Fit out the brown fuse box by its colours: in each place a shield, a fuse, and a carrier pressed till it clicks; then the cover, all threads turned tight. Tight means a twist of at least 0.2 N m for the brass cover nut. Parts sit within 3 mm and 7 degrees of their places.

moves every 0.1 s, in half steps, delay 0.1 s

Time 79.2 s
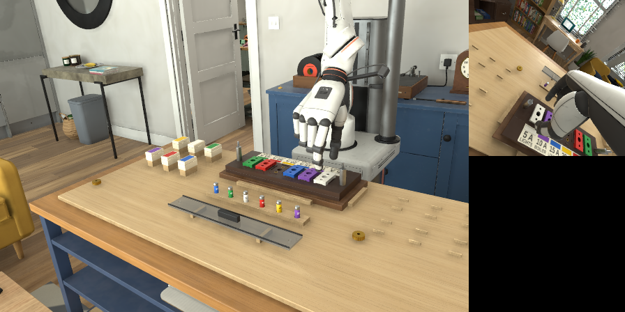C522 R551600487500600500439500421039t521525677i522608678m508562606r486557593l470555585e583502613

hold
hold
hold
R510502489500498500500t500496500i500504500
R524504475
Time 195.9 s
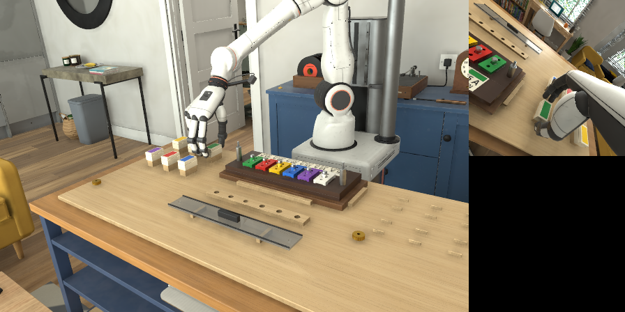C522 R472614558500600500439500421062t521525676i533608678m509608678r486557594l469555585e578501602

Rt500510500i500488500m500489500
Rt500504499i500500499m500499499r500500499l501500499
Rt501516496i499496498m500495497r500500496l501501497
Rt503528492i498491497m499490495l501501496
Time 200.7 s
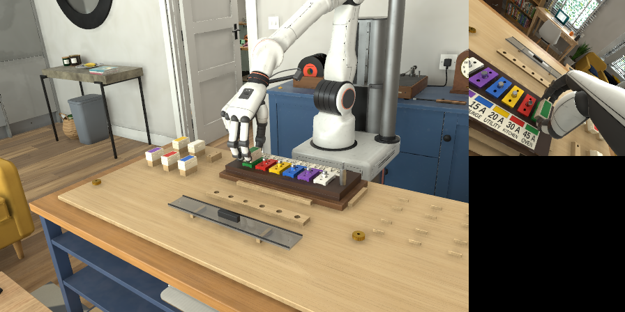C522 R504607522500600500439500421047t521531676i534600677m509600677r486561580l469560572e593503612

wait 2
R502526500
hold
R502524500t503535490i498484496m499484495
R502514500t501512498i499495499m500495499
R502502500t500499500i500501500m500501500
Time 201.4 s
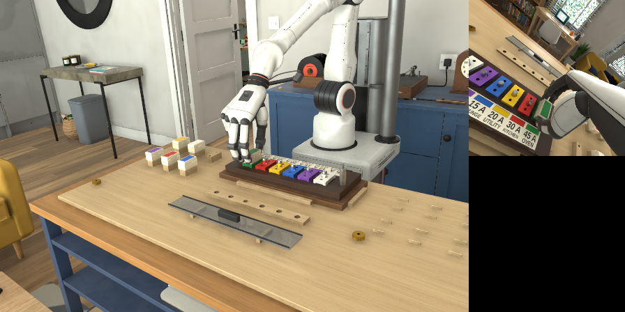C522 R503608522500600500439500421048t521530676i534600677m509600677r486561580l469560572e593503612

R502500500500498500500t500499500i500501500m500501500
R502498500t500499500i500501500m500501500
R502494500t500499500i500502500m500502500
R500490500t500495500i500506500m500506500r500499502l500499502
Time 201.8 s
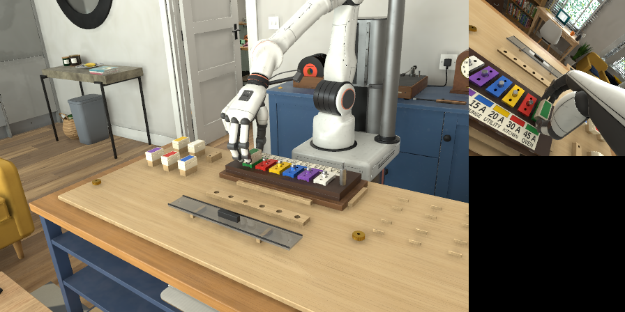C522 R504607522500600500440500420053t521528676i534602677m509602677r486561580l469560572e593503612

R500482502t500492500i500510500m500509500r500496505l501496504
R500474502t500494500i500507500r500498508l500498506
R500468500t500498500r500499506l501498508
R500466500i500500501m500501501r500500503
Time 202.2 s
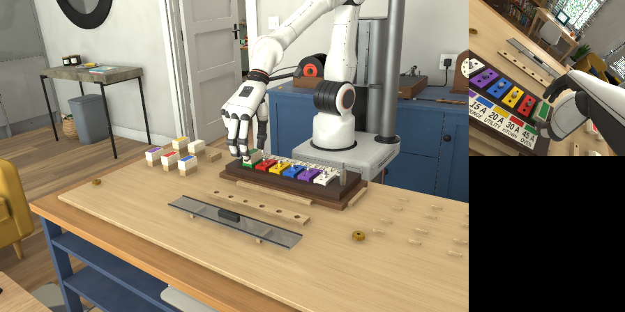C522 R504603522500600500440500420068t521521676i534611677m509611677r486558586l469557577e595503614

R500478502r500500503l501499505
Rr500500503
Rr500500503l501500502
Rr500500503
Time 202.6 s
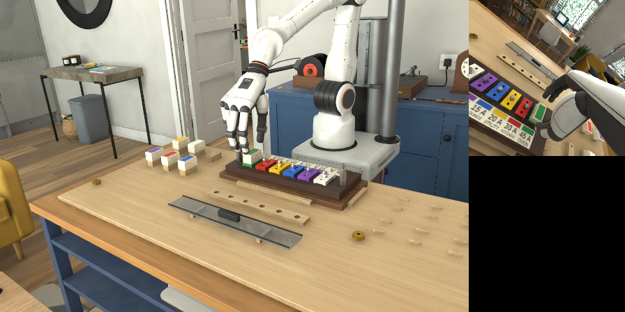C522 R504599522500600500440500420068t521521676i534611678m509611678r486558591l469556584e596503614

R500498500r500500503
R496482501
R487466504
R462454515
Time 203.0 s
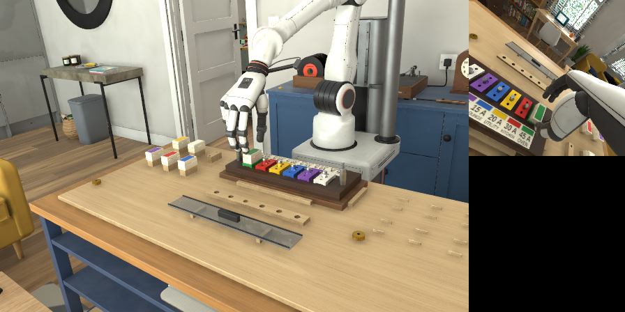C522 R503597522500600500440500420068t521521676i534611678m509611678r486557594l470556584e596504614

R432452527500502500500
R408470533
R400494536
R396514538
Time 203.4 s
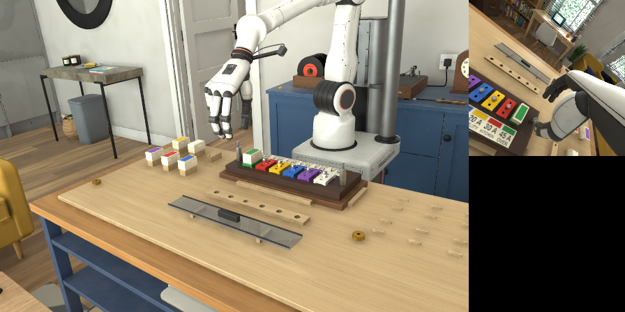C522 R488589528500600500439500420068t521521676i534611678m509611678r486557594l470556584e589502607

R396524538
R398528538500502502500
R400528538
R400526538502502502500
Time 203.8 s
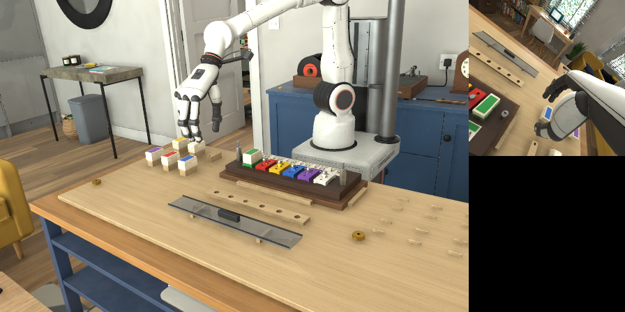C522 R465594536501600499439500421068t521521676i534611678m509611678r486557594l470556584e572502599

R400528536
R406530533500502502500
R419534531
R449536519
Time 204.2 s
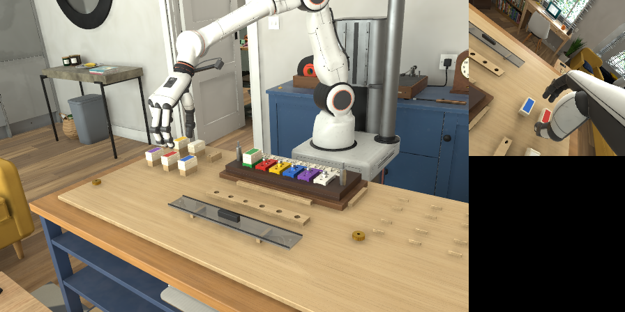C522 R444600544502600500439501421068t521521676i534611678m509611678r486557594l470556584e553506596

R481534507
R498520500501502504500
R502506500
hold
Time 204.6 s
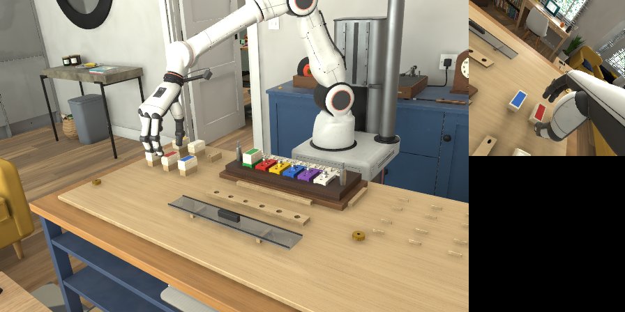C522 R439606546501600500438501422068t521521676i534611678m509611678r486557594l470556584e550507596

hold
hold
hold
R504498501
hold
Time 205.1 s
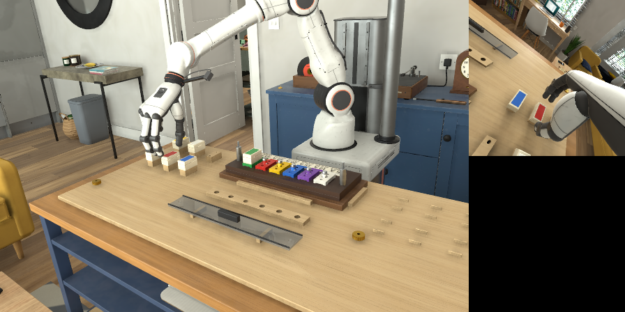C522 R439606546500600500438500422068t521521676i534611678m509611678r486557594l470556584e551507596

hold
R502498500
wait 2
R500510498
R500520498500498500500
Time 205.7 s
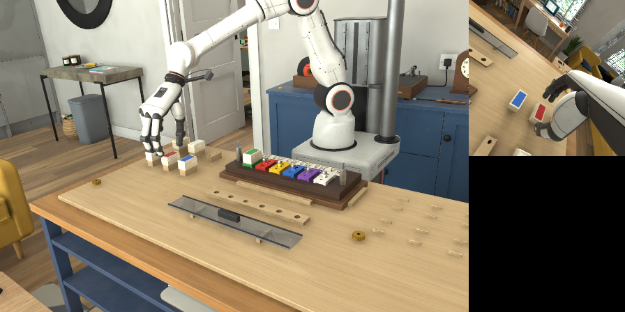C522 R439607546500600500438500422068t521521676i534611678m509611678r486557594l470556584e550507596

R502526498
R502524500
R502522500
R502518500
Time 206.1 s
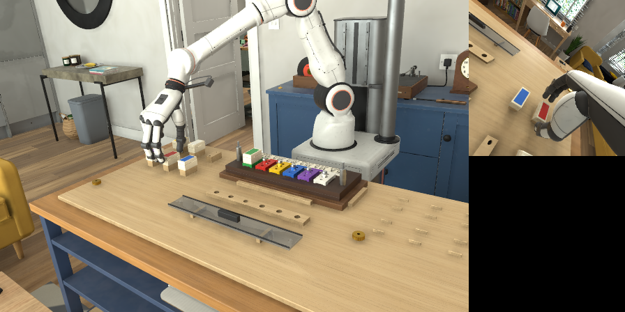C522 R439613545500600500438500421068t521521676i534611678m509611678r486557594l470556584e548508595

R502508500
hold
hold
Rt500506501i500494500m500494500
Rt500511501i500488500m500488500
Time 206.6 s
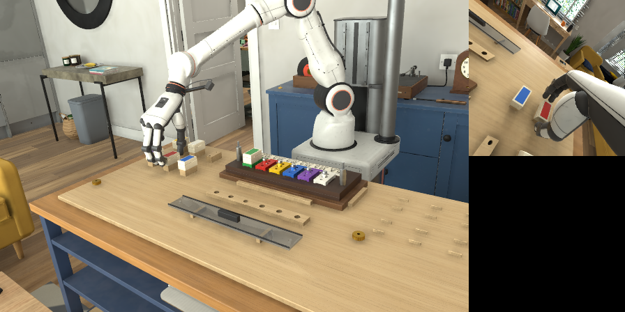C522 R439614545500600500439500421065t521523676i534609678m509610678r486557594l470556584e548508595

Rt500512500i500487500m500487500
Rt500512500i500494500m500493500
Rt500505499i500497499m500497499
Rt501517496i499491498m499492497r500500497l500500498
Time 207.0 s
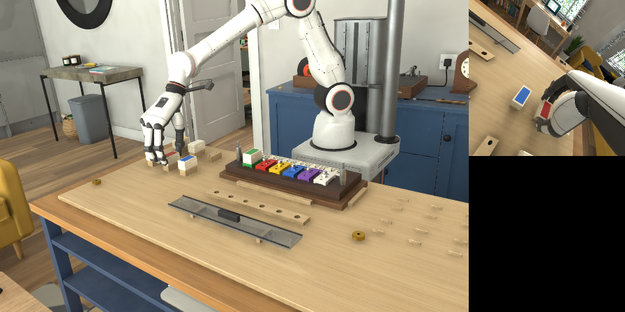C522 R439614545500600500438500421050t521529678i534601679m509601679r486557594l470556584e548508595

Rt503528492i498485496m499486494r500500496l501500496
Rt503532491i498484496m499485494r500500496
Rt503533492i498482496m500484495r500500496l501501496
Rr500500496l501501496
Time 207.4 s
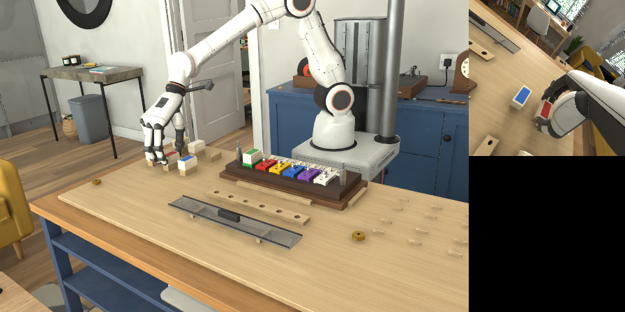C522 R439614545500600500438500421048t521531677i534600678m509600678r486557589l470556580e548508595

Ri498483496r500501496
Rt503533491r500501496l500501497
hold
Rr499501496l500501497
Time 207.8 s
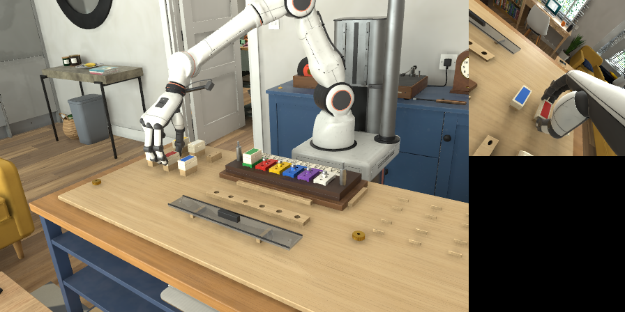C522 R439614545500600500438500421048t521530677i534599678m510600678r486558584l470558576e548508595

R502492502
R502488502r499501497l500501498
R500484500
R502478500r500502498l500501499
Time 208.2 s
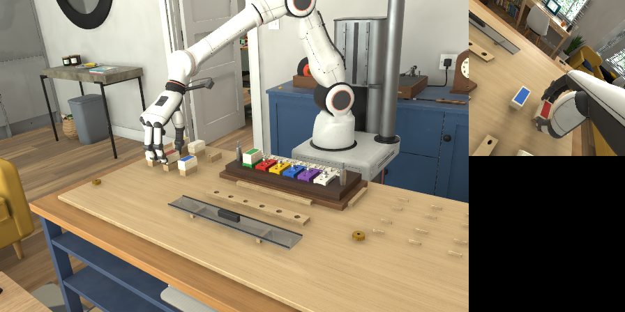C522 R439612545500600500438500421048t521531677i534600678m510600678r486559581l469559573e548508595

R502468500
R506454499
R515436494
R536430487
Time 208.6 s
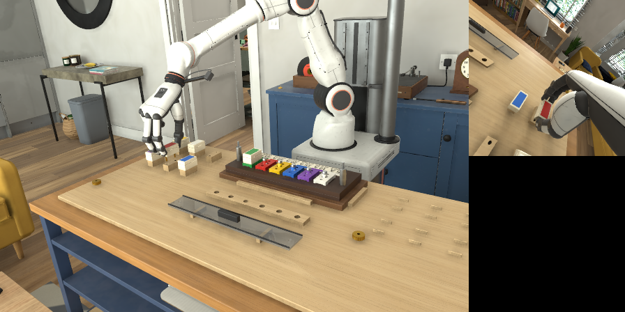C522 R440602545500600500438500421048t521531677i534600678m510600678r486560580l469560572e553506596

R562436477
R581448469
R590458464
R592466463
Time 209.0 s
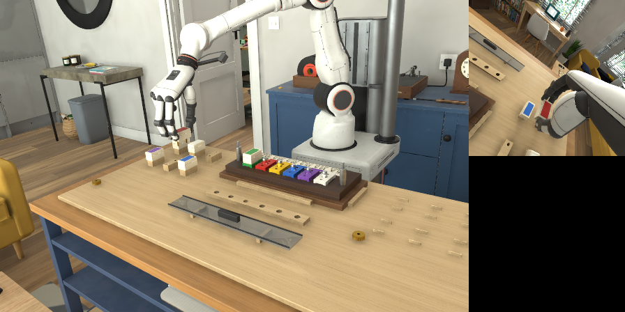C522 R456591538499600500438500421048t521531677i534600678m510600678r486560580l469560572e569502598

R592470463
R592470465
R592470465
R594472463
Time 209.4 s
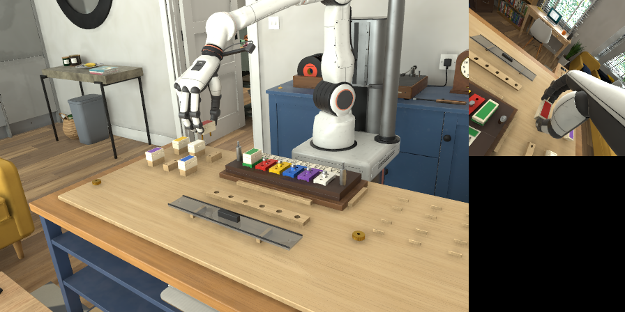C522 R476584530499600500438500421048t521531677i534600678m510600678r486560580l469560572e584501604

R594480461
R594492461
R594504461
R592518463
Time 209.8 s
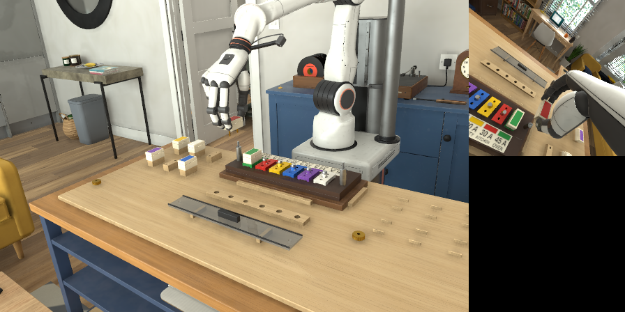C522 R497582522499600501438500421048t521531677i534600678m510600678r486560580l469560572e595503613

R590530464
R575548472
R547566482
R521568491
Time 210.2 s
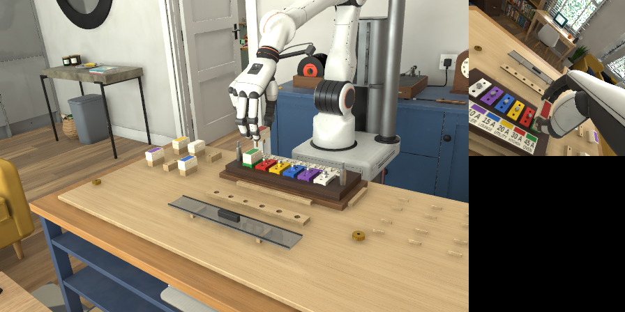C522 R512592516499600501438500421048t521531677i534600678m510600678r486560580l469560572e596504619

R508552497
R500528500
hold
R500500500
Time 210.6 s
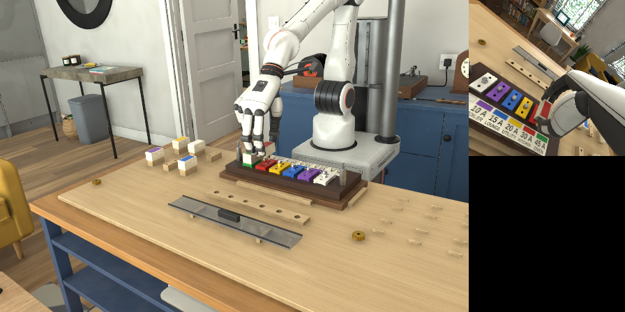C522 R513600515500600500439500421048t521531677i534600678m510600678r486560580l469560572e595504618

hold
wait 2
R498500502
hold
R498500502
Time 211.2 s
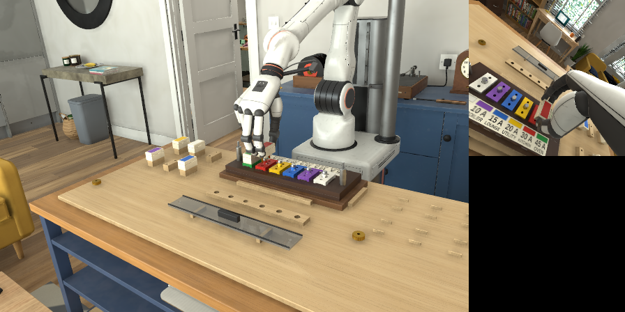C522 R513600515500600500439500421048t521531677i534600678m510600678r486560580l469560572e595504618

hold
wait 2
R500506502
R500514500500498500500
R500516500
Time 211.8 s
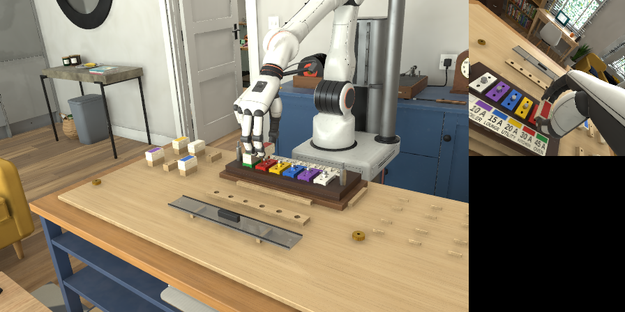C522 R513602515500600500439500421048t521531677i534600678m510600678r486560580l469560572e594504617

R500514500
hold
hold
hold
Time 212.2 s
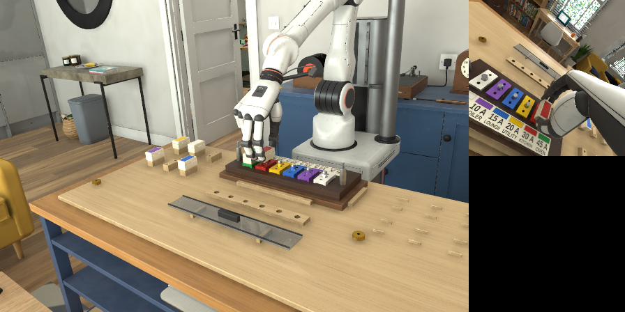C522 R513603515500600500439500421048t522531677i534600678m510600678r486560580l469560572e594503616

R500510502t503538489i498480495m499482494r499501500
R500520502t504546485i497476493m498478492
R500528502t505547484i497475493m498477492
R500532502
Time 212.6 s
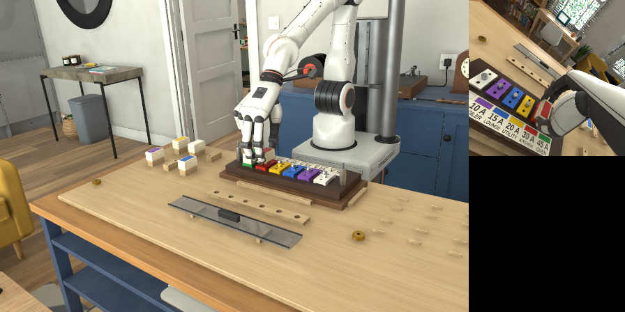C522 R513606515500600500439500421047t521531677i533599678m508599678r485561580l469560572e593503615

R502530502
R502536502
R500534502
R500526502
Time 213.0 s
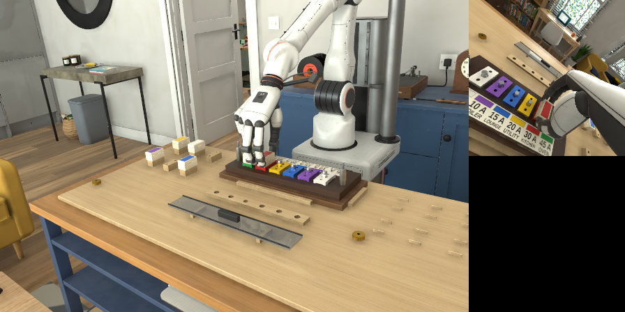C522 R513608515500600500439500421047t521530676i533598678m508598677r485561580l469560572e592503615

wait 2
R502514502t502525494i499488497m500489496
R502502502t500499500i500499500m500499500
R502500502i500501500m500501500
R500498502t500499500i500501500m500501500
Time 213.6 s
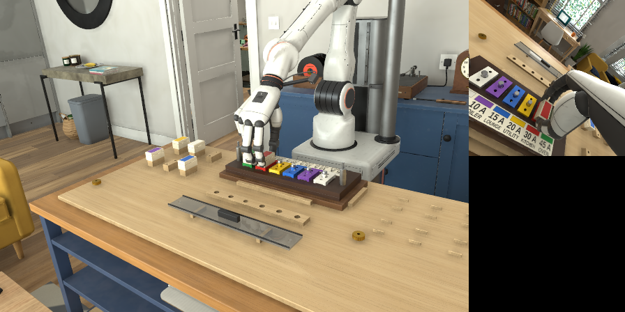C522 R513607515500600500439500421051t521528676i534600678m508600678r485561580l469560572e593503615

R500496502t500499500i500502500m500501500
R500490502t500498500i500502500m500502500
R500480502t500493500i500508500m500509500r500499502l501497503
R500472500i500509500m500511500r500497509l500498504
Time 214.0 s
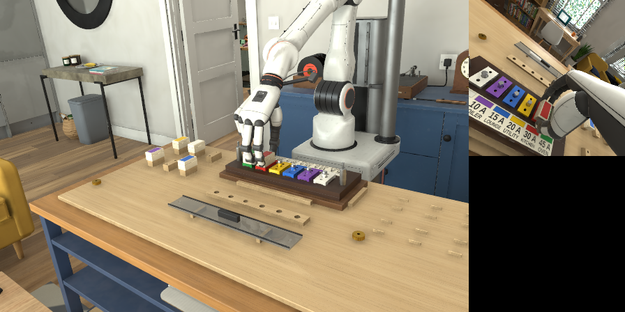C522 R513605515500600500439500421058t521525676i534604678m508604678r485560580l469559573e593503616

R500468500t500496500m500507500r500499507l501497508
R500468500t500499500r500499504l501499505
R500478502t500501500r500500503
Rr500500503l501500502
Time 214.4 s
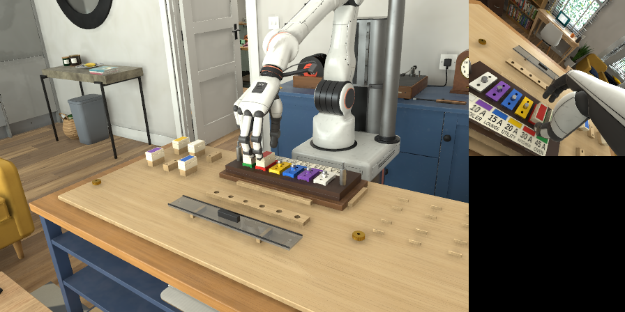C522 R513599515500600500439500421069t521521676i534611678m508611678r486558588l469556580e595504618

Rr500500503l500500502
Rr500500503l500500502
R498498500l500500502
R495482503r500499502l501500502
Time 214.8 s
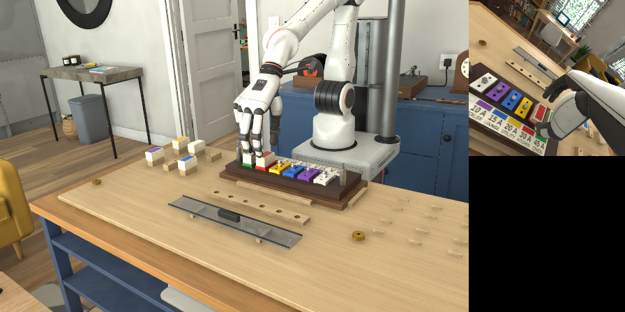C522 R513599515500600500439500421068t521522676i534611678m508611678r486558592l469556583e595504618

R488470512
R465472535r500499501
R439486558
R423494570
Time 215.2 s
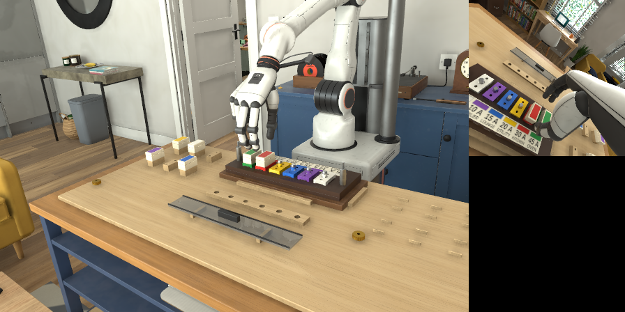C522 R508594520500600500439500420068t521522676i534611678m508611678r486557593l470556584e598504616

R419500575500502500500
R421506576
R418510577
R418510577
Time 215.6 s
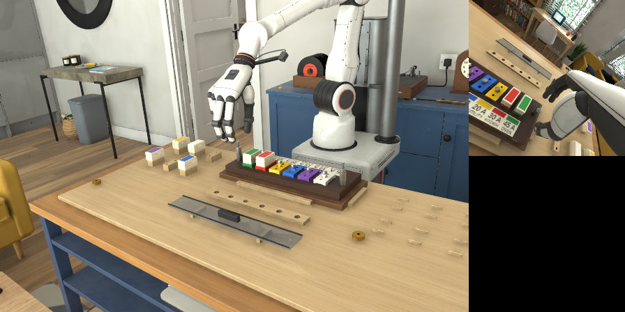C522 R490594536500600499439500421068t521522676i534611678m508611678r486557593l470556584e595503608

R421512576
R421512576
R421510576
R419510575
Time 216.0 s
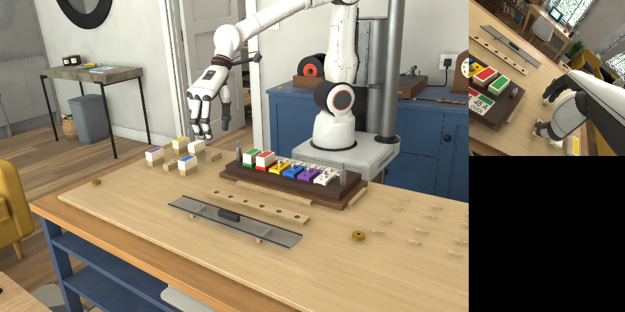C522 R472597553501600499439500421068t521522676i534611678m508611678r486557593l470556584e583501602

R421510576
R421510574502502500500
R423510574
R427516570502502502500
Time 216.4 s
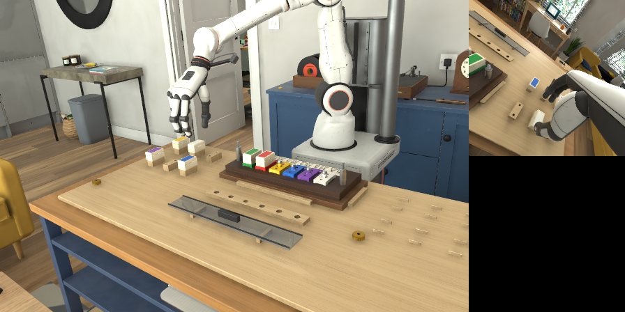C522 R455599569501600499438500421068t521522676i534611678m508611678r486557593l470556584e566503602

R437522562
R460528537
R484530514
R498518502
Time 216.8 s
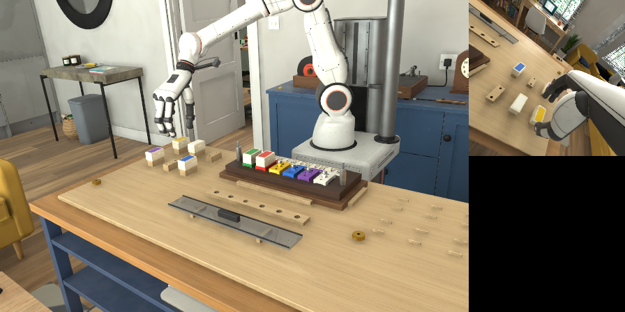C522 R443604581501600499438500422068t521522676i534611678m508611678r486557594l470556584e556505604

hold
hold
hold
R502500500
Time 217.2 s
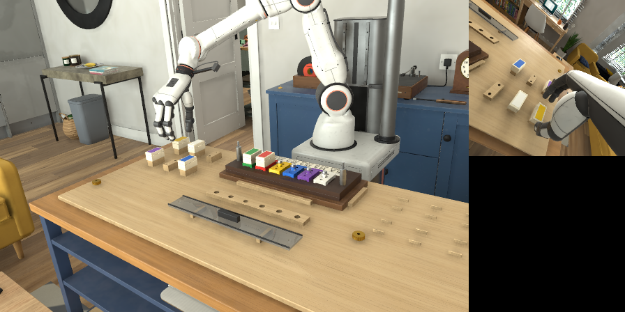C522 R443606581500600500438500422068t521522676i534611678m508611678r486557594l470556584e556505604

hold
R504500499
R504500499
hold
hold
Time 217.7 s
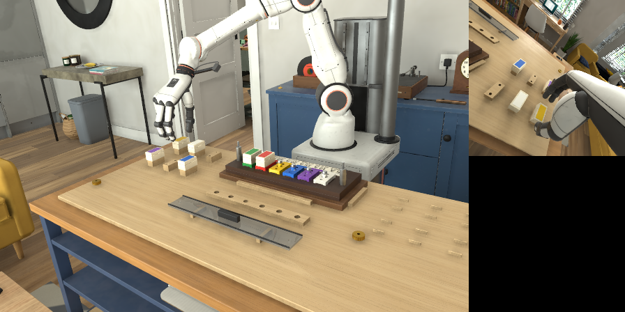C522 R443606581500600500438500422068t521522676i534611678m508611678r486557594l470556584e556505604

R500510500
R498520502
R498526502500498500500
R500524500
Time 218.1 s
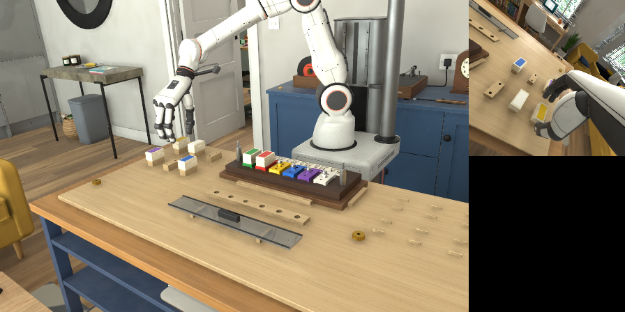C522 R443609581500600500438500422068t521522676i534611678m508611678r486557594l470556584e554505604

R502520498
R502516500
R502510500
hold
